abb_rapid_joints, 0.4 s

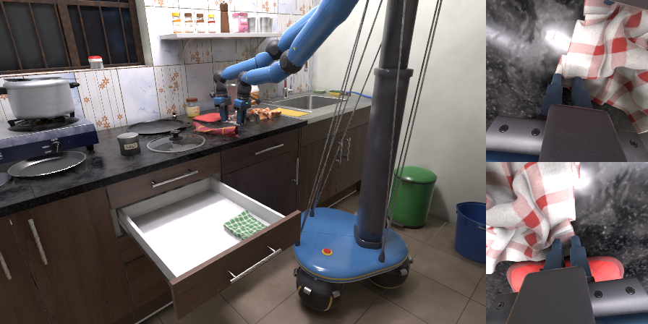R joints 1 48 25 2 -77 -158, 652 -224 814, -6 3 -100, 41 91 0, 14. L joints -40 39 42 -3 -71 17, 549 -163 815, 16 -7 -98, -40 -92 0, 17. Torso joints 714. Base. Camera 214 1294 1182, 20 -91 -37, -98 -21 -4
T_ROB_R: MoveAbsJ [1.4,48.2,25.0,1.5,-77.0,-157.6], vmax, fine, tool0;
T_ROB_R: g_MoveTo 13.9;
T_ROB_L: MoveAbsJ [-39.9,39.4,41.5,-3.0,-71.4,17.4], vmax, fine, tool0;
T_ROB_L: g_MoveTo 17.4;
Set_torso [714.1];
Set_base [0.0,0.0,0.0];

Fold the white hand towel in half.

T_ROB_R: MoveAbsJ [0.8,53.5,13.1,1.9,-70.6,-157.3], vmax, fine, tool0;
T_ROB_R: g_MoveTo 6.0;
T_ROB_L: MoveAbsJ [-39.0,38.8,41.7,-2.9,-71.4,16.5], vmax, fine, tool0;
T_ROB_L: g_MoveTo 5.4;
Set_base [-0.1,0.1,0.0];
